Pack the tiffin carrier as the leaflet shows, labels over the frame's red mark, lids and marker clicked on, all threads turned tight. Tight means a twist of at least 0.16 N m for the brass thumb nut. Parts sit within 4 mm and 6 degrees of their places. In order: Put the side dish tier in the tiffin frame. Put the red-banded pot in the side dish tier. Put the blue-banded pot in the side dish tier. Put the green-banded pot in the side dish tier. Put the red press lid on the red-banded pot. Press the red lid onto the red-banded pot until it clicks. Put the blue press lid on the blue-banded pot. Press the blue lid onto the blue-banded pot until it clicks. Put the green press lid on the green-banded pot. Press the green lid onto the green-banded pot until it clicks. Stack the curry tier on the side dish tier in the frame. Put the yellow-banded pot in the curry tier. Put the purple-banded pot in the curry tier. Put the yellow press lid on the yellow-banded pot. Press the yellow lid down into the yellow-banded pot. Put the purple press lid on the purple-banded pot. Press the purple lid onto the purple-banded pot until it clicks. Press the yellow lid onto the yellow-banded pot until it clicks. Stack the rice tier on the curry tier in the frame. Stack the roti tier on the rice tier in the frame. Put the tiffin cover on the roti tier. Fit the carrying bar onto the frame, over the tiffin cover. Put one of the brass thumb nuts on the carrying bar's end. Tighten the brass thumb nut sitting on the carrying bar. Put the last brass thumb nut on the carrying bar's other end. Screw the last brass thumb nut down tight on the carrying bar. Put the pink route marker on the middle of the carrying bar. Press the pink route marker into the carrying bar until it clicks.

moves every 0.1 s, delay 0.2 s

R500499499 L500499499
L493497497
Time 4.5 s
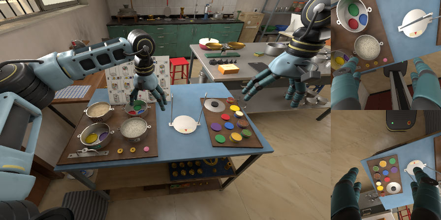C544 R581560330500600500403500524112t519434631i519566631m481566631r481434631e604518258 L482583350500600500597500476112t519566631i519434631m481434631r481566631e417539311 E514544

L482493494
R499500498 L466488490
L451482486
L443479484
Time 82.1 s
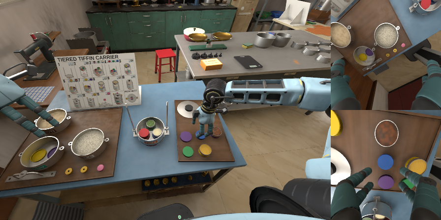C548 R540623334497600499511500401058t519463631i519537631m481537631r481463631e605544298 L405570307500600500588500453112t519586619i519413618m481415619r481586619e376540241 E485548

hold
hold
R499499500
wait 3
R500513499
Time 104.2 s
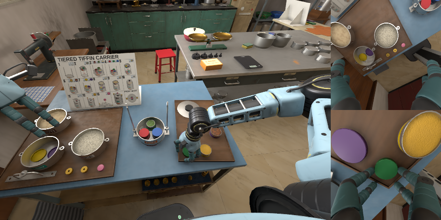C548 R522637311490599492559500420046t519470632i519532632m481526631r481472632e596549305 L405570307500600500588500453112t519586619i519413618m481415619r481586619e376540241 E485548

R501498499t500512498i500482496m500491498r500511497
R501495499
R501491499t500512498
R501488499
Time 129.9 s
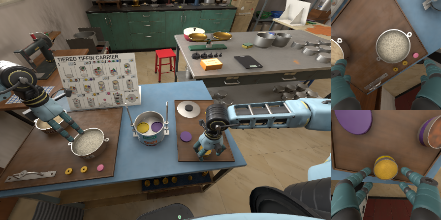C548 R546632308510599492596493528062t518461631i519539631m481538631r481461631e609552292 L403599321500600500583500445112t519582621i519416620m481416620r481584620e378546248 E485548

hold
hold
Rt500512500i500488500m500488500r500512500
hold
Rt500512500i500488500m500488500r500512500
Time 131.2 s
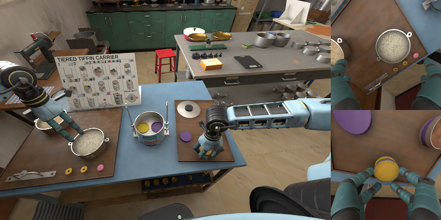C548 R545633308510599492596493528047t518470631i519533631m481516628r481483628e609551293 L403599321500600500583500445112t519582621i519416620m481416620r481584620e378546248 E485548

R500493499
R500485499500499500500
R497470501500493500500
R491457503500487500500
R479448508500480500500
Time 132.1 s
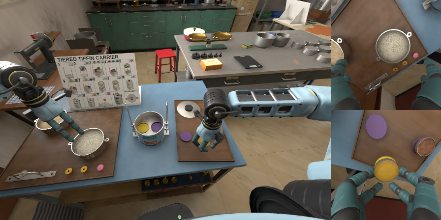C548 R539615311511599495588493547047t518470631i519533631m481515628r481485628e606546296 L403599321500600500583500445112t519582621i519416620m481416620r481584620e378546249 E485548

R455441516500472500500
R455441516500472500500
R454442517500472500500
R452445518500472500500
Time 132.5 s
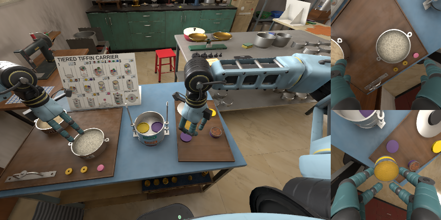C548 R524594318513599498567493574047t518470631i519533631m481515628r481485628e593535306 L404600321500600500583500445112t519582621i519416620m481416620r481584620e379546248 E485548

R449451520500472501500e448477511
R444465521500472501500
R441481523501473501500
R445496521501476501500
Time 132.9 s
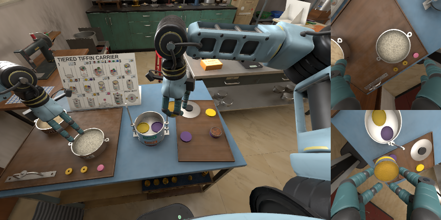C548 R508575325513599502539493592047t518470631i519533631m481515628r481485628e576527311 L404600321500600500583500445112t519582621i519416620m481416620r481584620e379546248 E485548

R452507519501479501500
R459520516501480501500
R464533515501480501500
R475549510501483501500
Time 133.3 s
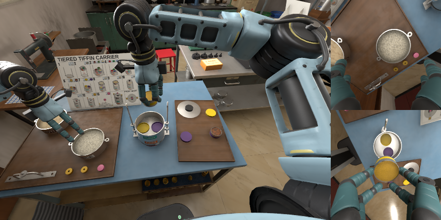C548 R489571332512599505510494599047t518470631i519533631m481515628r481485628e557525314 L404600321500600500583500445112t519582621i519416620m481416620r481584620e379546248 E485548

R486562506501488501500
R496569502501493501500
R500568500e498529506
R502557498e499523504
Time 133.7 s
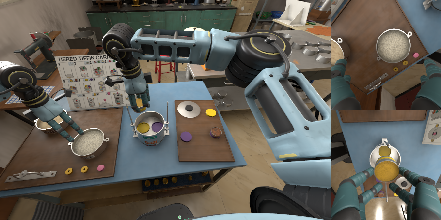C548 R478586337511599507490494599047t518470631i519533631m481515628r481485628e548533316 L404600321500600500583500445112t519582621i519416620m481416620r481584620e379546248 E485548

R501542498
R501524498
R501511499
hold
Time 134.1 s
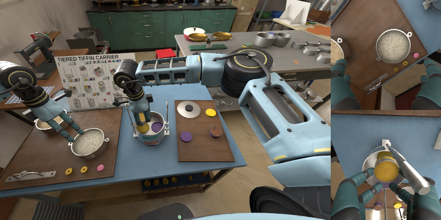C548 R478607337510599508487494599047t518470631i519533631m481515628r481485628e547541317 L404600321500600500583500445112t519582621i519416620m481416620r481584620e379546248 E485548

hold
hold
hold
hold
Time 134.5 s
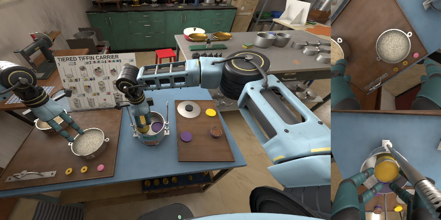C548 R478610337510599508487493599047t518470631i519533631m481515628r481485628e547542318 L404600321500600500583500445112t519582621i519416620m481416620r481584620e379546248 E485548

R502499499
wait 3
R502509500
R501518501
R501523502
R501520502
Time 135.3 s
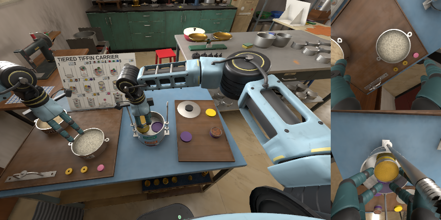C548 R478610337510599508487493599047t518470631i519533631m481515628r481485628e547543318 L404600321500600500583500445112t519582621i519416620m481416620r481584620e379546248 E485548

R501515501
R501511499
R501506499
L501499499
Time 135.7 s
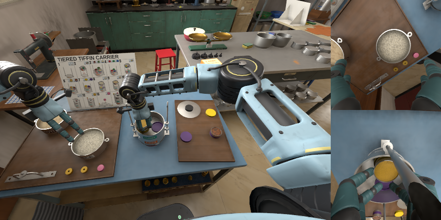C548 R478618338510599508487494599047t518470631i519533631m481515628r481485628e546546318 L404600321500600500583500445112t519582621i519416620m481416620r481584620e379546248 E485548

hold
hold
hold
R501500499t500505499i500491499
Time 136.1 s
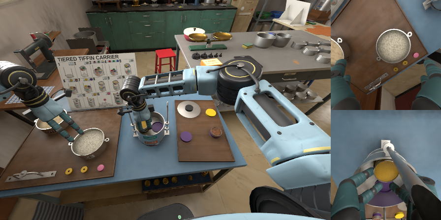C548 R478620338510599508487493599047t518470631i519533631m481515628r481485628e546547318 L404600321500600500583500445112t519582621i519416620m481416620r481584620e379546248 E485548

Rt500501500i500501500
Rt500498500i500502500m500502500r500498500
Rt500496500i500504500m500505500r500495500
Rt500492500i500507500m500516502r500484502
R502500499i500507500m500517503r500483503
Rt500498500i500502500m500515502r500485502
R502497499i500497500m500509501r500491501
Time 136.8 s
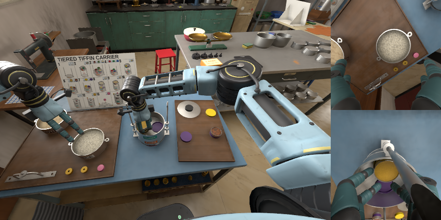C548 R478620338510599508487493599056t518465631i519537631m481520628r481480628e546547318 L404600321500600500583500445112t519582621i519416620m481416620r481584620e379546248 E485548

R502484497
R502467496
R502446496i500498500m500502500
R503431497r500499500
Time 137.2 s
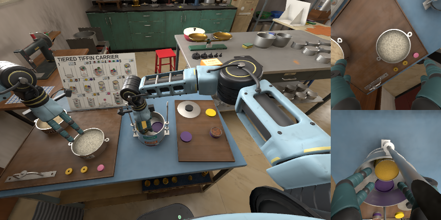C548 R478618338510599508487493599059t518463631i519538631m481535631r481465631e546547318 L404600321500600500583500445112t519582621i519416620m481416620r481584620e379546248 E485548

R502422498
R502420498500501500500t500498500i500502500m500503500r500497500
R503427499500504500500
R507439499500507500500
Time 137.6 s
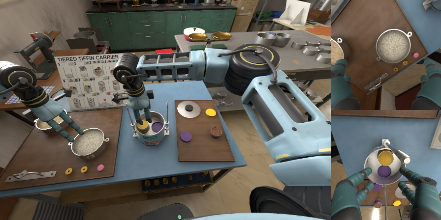C548 R479597337509599509487493599057t518463631i519537631m481536631r481464631e549537317 L404600321500600500583500445112t519582621i519416620m481416620r481584620e379546248 E485548

R519461500500511499500e509482495
R534480500500515499500e526488497
R554494499499521499500
R569500498499526500500
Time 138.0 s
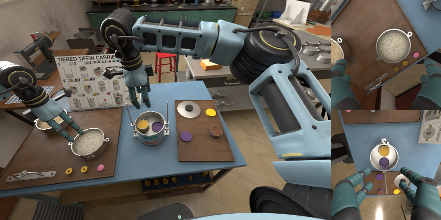C548 R481575337509599508494492600061t518461631i519539631m481538631r481462631e550528315 L404600321500600500583500445112t519582621i519416620m481416620r481584620e379546248 E485548

R575501496499528500500
R572502495500527500500
R561506494499524499500
R550513495499521499500
